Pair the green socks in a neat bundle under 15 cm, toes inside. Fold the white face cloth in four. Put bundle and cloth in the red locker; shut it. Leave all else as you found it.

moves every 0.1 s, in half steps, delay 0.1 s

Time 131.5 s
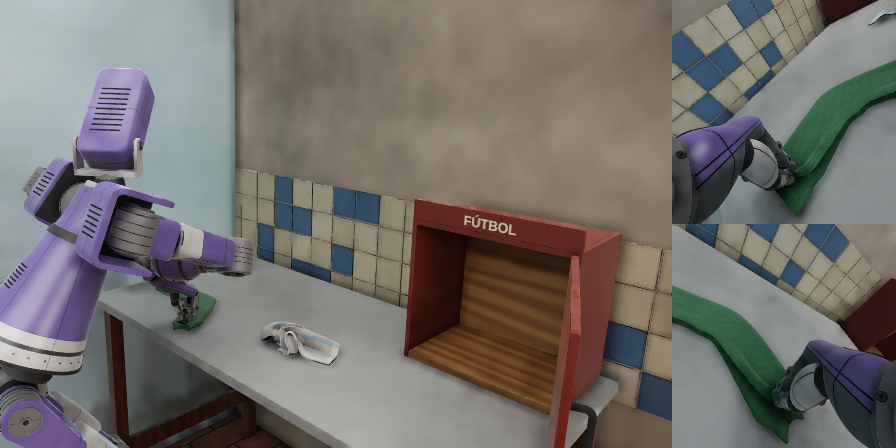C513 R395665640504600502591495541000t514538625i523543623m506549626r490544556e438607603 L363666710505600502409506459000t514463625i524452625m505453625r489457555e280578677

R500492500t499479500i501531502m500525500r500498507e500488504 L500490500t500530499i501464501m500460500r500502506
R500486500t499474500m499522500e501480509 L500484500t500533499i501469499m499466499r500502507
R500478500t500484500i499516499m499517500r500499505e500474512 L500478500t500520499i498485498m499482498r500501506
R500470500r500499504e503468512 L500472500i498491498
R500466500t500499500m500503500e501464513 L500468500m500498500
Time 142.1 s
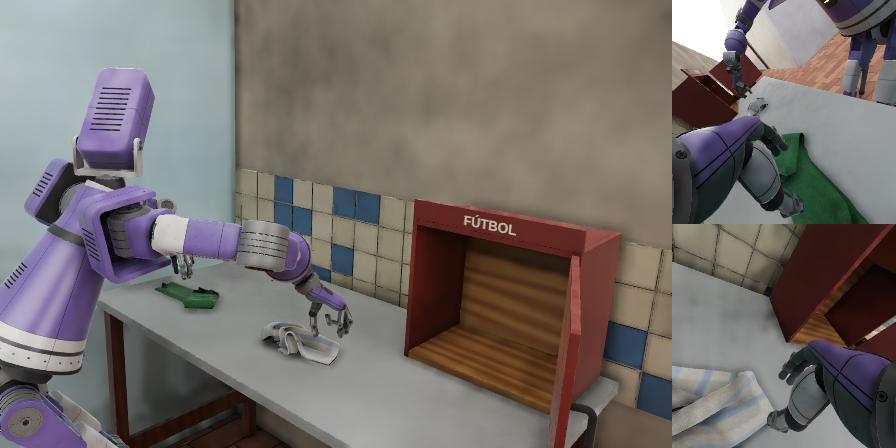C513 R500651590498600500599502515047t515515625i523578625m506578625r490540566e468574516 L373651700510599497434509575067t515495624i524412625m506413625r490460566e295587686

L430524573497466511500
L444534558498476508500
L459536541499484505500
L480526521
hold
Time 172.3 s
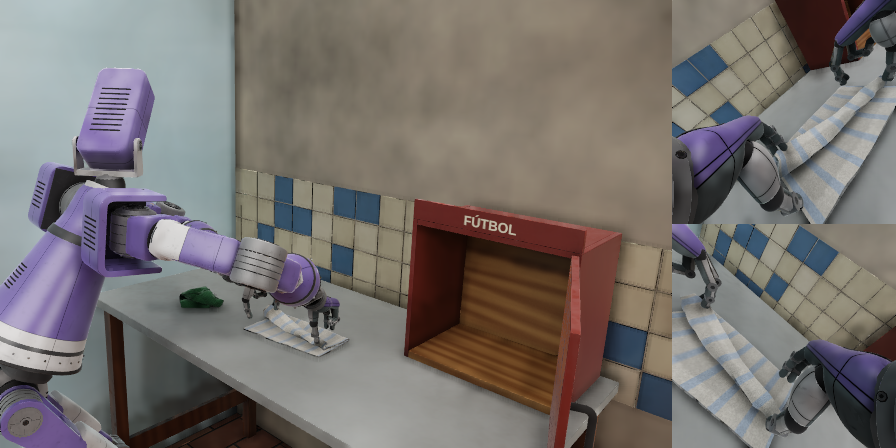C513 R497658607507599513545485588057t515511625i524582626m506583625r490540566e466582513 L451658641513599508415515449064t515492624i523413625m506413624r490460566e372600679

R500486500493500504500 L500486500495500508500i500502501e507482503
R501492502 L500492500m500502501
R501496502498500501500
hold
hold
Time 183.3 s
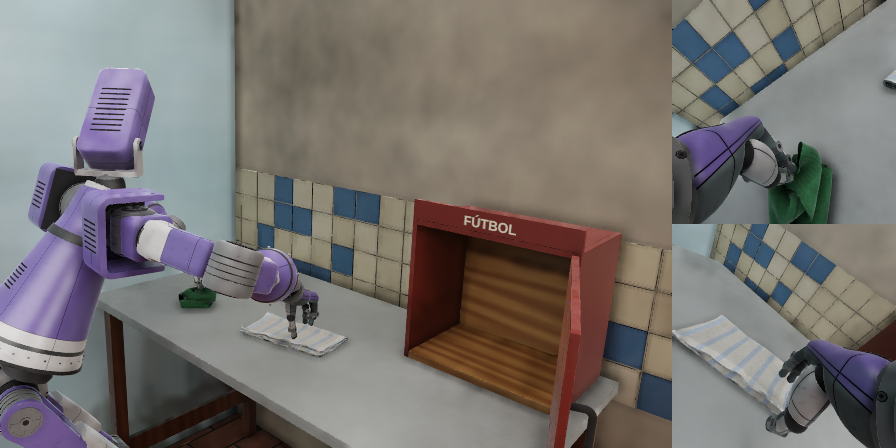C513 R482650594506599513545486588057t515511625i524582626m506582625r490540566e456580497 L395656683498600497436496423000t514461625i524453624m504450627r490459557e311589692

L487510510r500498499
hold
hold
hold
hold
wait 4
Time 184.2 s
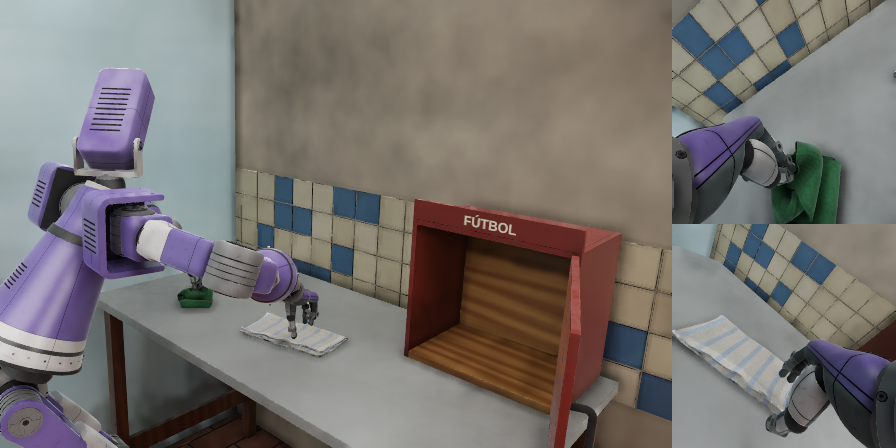C513 R482650594506599513545486588057t515511625i524582626m506582625r490540566e456580497 L393658684498600497437497422000t514461625i524453624m504450627r490457555e309589691

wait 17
Lt502487495i499502499m501507495r500501501
L500496500t501504499i502484503m502490499r500502504
L500492500t501524500i502470502m502468501r500504507
L501490502t501528500i501468501m501468499r500502507
L501486502t500527500i500475499r500501506
L500478500i498487498m500490498r500500504
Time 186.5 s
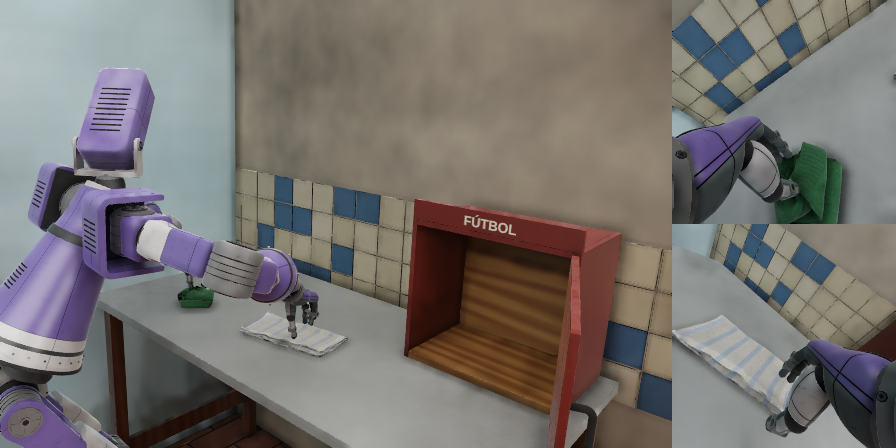C513 R482650594506599513545486588057t515511625i524582626m506582625r490540566e456580497 L393656685498600498437497422044t516482625i525424627m506421627r490460563e309589691

L500470500
L500468500
L500470500
L500478500
L500488500
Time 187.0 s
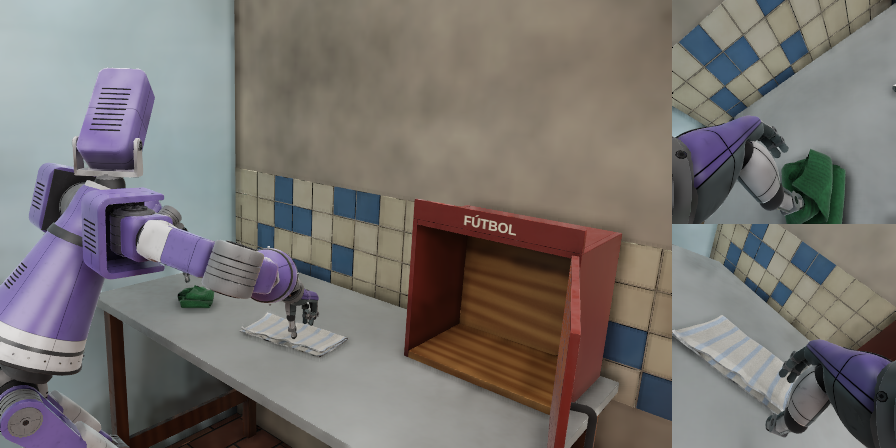C513 R482650594506599513545486588057t515511625i524582626m506582625r490540566e456580497 L393649685498600498437497422061t515492625i524415625m506415626r490460566e308586691

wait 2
L500500500
hold
B500500499
B502496491
B505489476
B508482458
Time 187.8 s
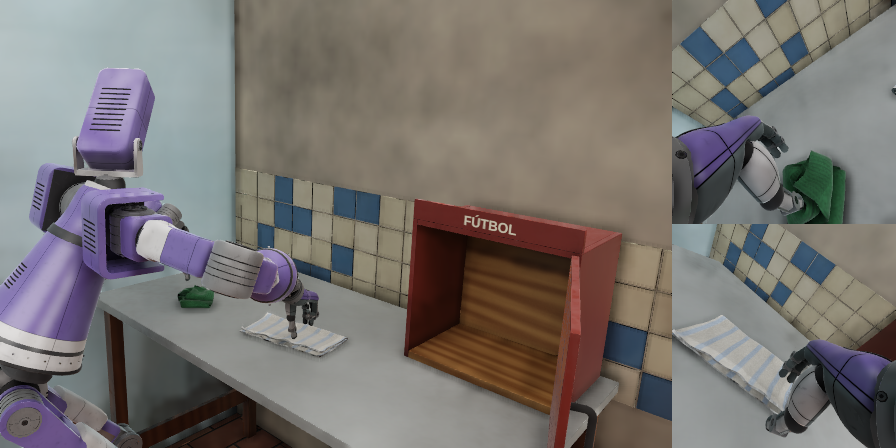C513 R483649591507599512546486588056t515511625i524582626m506582625r490540566e456580493 L396648684498600497436497423061t515492625i524415625m506415626r490460566e313586692

L505500497 B510476444
B512471435
B513469432
B512470433
B511474439
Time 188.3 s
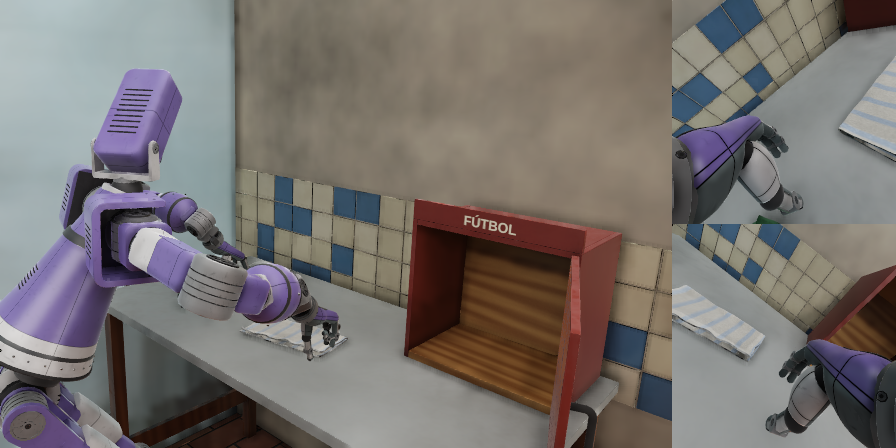C513 R498650555509599511564486576056t515511625i524582626m506582625r490540566e450580464 L432648664497600498421497439061t515492625i524415625m506415626r490460566e355586689

B509479450
B506486467
B502493485
hold
hold
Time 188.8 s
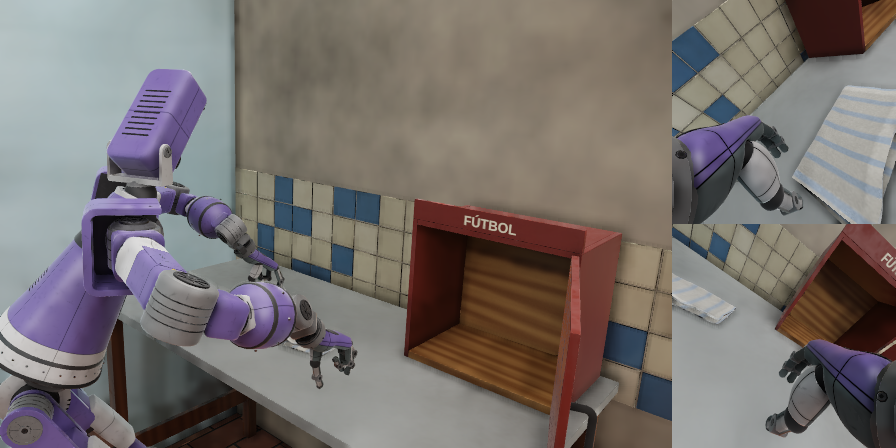C513 R503650532510599510573486567056t515511625i524582626m506582625r490540566e444580450 L452648648497600499414496449061t515492625i524415625m506415626r490460566e374586685

hold
hold
hold
hold
hold
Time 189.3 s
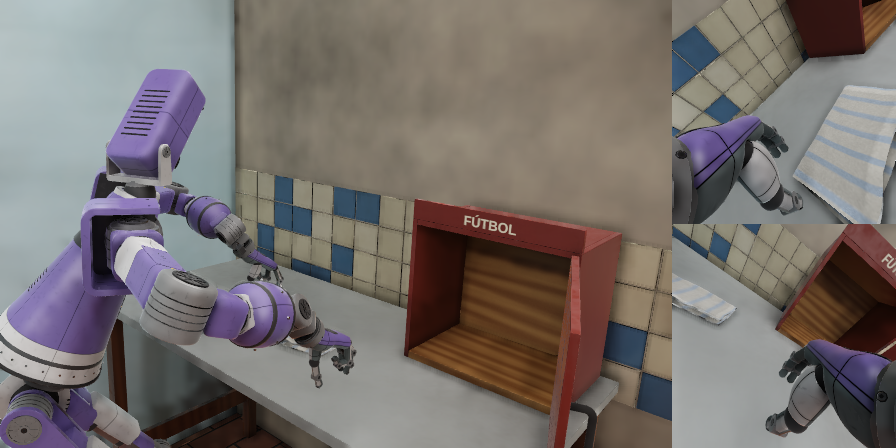C513 R503650532510599510573486567056t515511625i524582626m506582625r490540566e444580451 L451648649497600498414497449061t515492625i524415625m506415626r490460566e374586685

R493502523500502500500 L501498502500512500500
R485504549500504500500 L503498501499524498500
R477506575498506501500 L504496502500536496500
R475506590498506501500 L505496504500544496500
R472508597501506502500 L505496504499546498500
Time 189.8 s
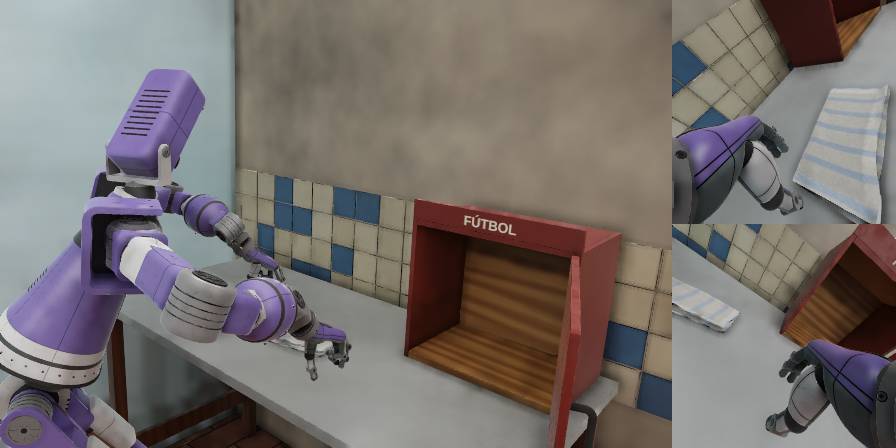C513 R499651543510599508575487565056t515511625i524582626m506582625r490540566e451581455 L452647649498600499406498467061t515492625i524415625m506415626r490460566e370585685

R469508599501508502500 L507494503499548498500
R469508596498508501500e569518580 L504496502498548497500
R468506594498508501500e566518593 L504498502498550497500
R466506595498508501500e559522597 L505500504500548496500
R460508592498508501500e550528601 L505500504501548497500
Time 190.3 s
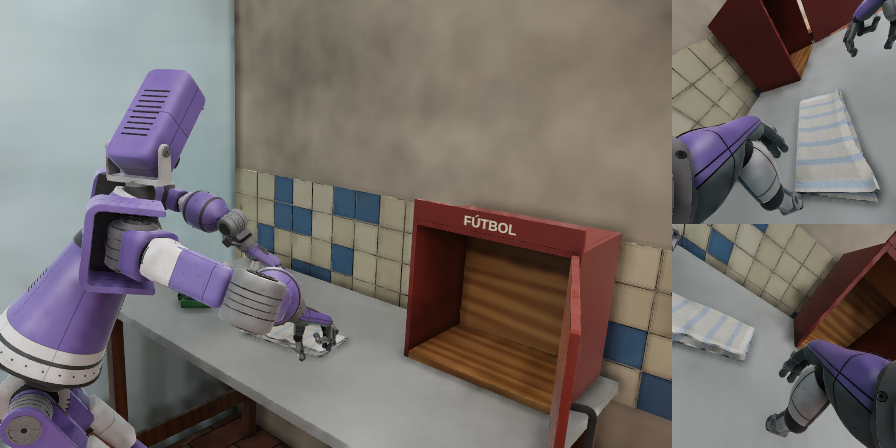C513 R491653569509599507580488559056t515511625i524582626m506582625r490540566e469586475 L453646650500600498401500510061t515492625i524415625m506415626r490460566e363582685

R456508590500508500500e542528603 L504504502499548498500
R452508587501510502500 L504504502498548497500
R448506588499510503500 L505504504500550496500
R445504587498510501500 L507504503500550496500
R442506582498512501500 L505508501501548497500
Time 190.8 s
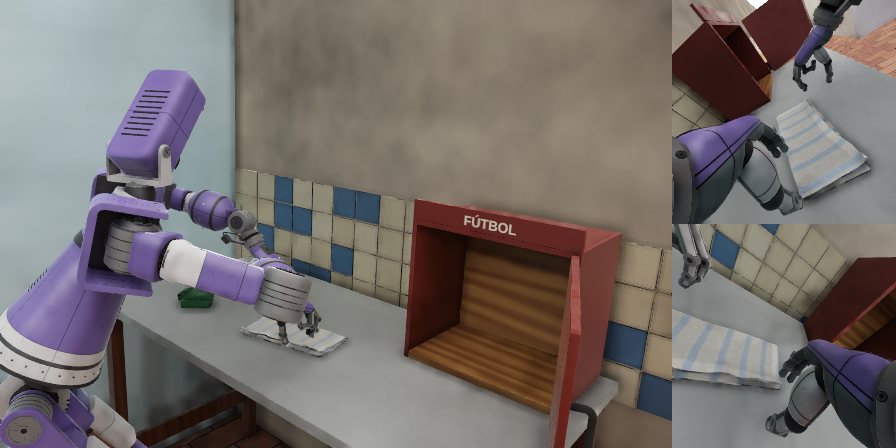C513 R479654592508599506585490552056t515511625i524582626m506582625r490540566e479593502 L455647651502600497414503551061t515492625i524415625m506415626r490460566e364582685

R439506577499512503500 L504508502499548498500
R433506575499512503500 L504504502498542497500e528502500
R432504574498512501500 L503504501498532497500
R430504573498512501500e472508615 L501502502501518497500
R428504574499512503500e467492616 L500502500
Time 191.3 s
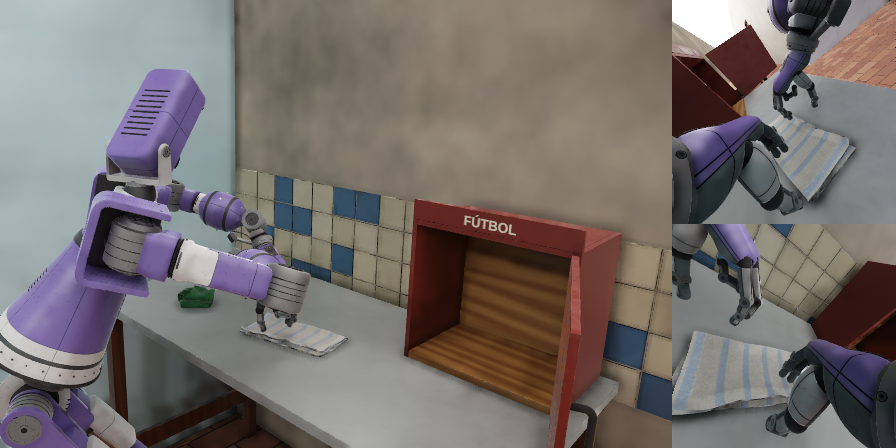C513 R461656614507600503591492542056t515511625i524582626m506582625r490540566e475601538 L456648651504600495438506578061t515492625i524415625m506415626r490460566e371584685

R430504573499512503500e459494609
R432504569498512501500e446524591
R440504560498512501500e444536574
R455502546499508503500e455524553
R475502524501504502500
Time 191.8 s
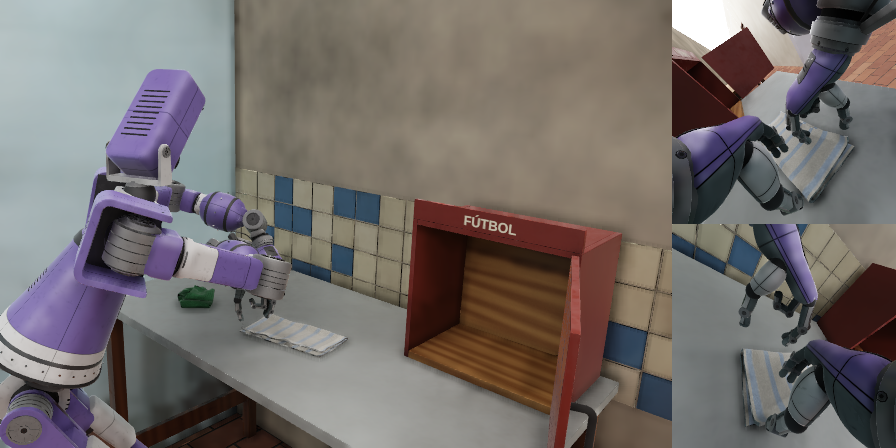C513 R445657630505600501595495532056t515511625i524582626m506582625r490540566e463605561 L456648651504600496438506578061t515492625i524415625m506415626r490460566e371584685

R491500508
R500500500
hold
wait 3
L498502501
hold
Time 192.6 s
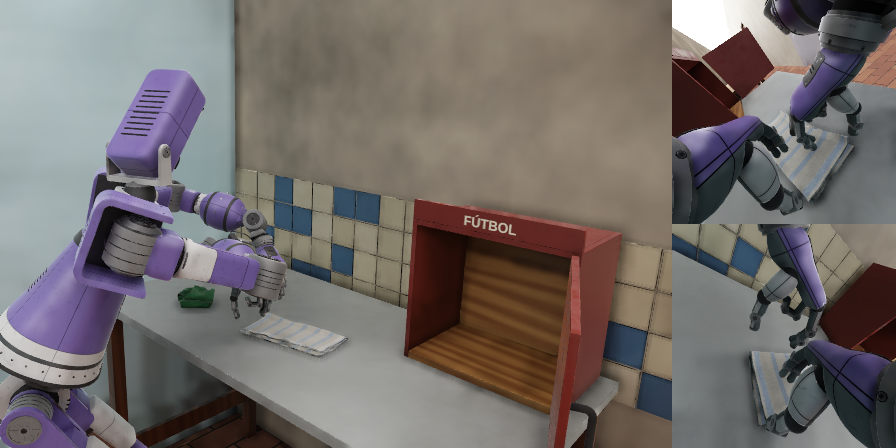C513 R443657631505600502595495531056t515511625i524582626m506582625r490540566e462605562 L456648651504600496438506578061t515492625i524415625m506415626r490460566e371584685

hold
hold
R497518499t500505500i500495500m500495500 L500520500501500502500t500494500i500505501m500505500
R497536499e488528496 L500544500
R496546500t500505500i500495500m500495500e482544490 L502560499t500494500i500505500m500505500
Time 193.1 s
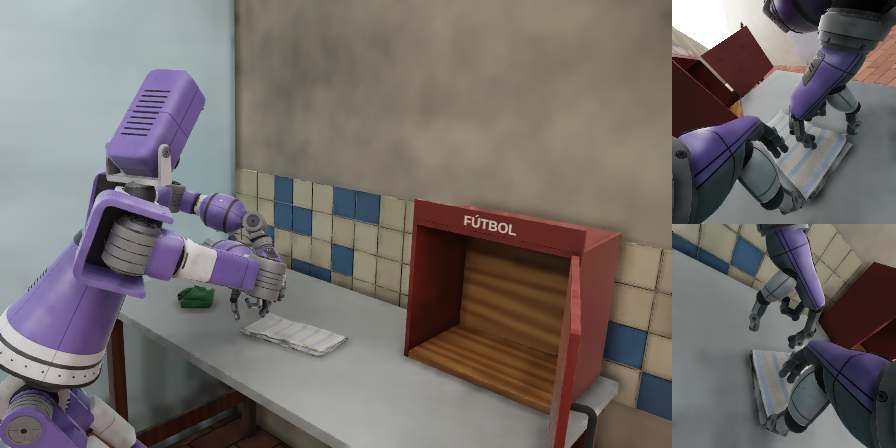C513 R443661631505600502595495532050t515514625i524579626m506579625r490540566e461608561 L456653651503600496438505578054t515488625i524419626m506419626r490460566e372585685

R497542499t500505500i500495500m500495500e485538490 L502562499500498500500t500496500i500505500m500505500
R497534499i500495500m500495500e489528493 L501558497t500496500i500505500m500506500
R500524500t500504500i500494500m500495500e491522494 L500550500t500496500i500505500m500506500
R502514499t500504500i500494500m500495500e491518494 L500538500t500496500i500506500m500506500
R503510501t500505500i500494500m500495500e493516492 L500528500t500496500i500506500m500506500
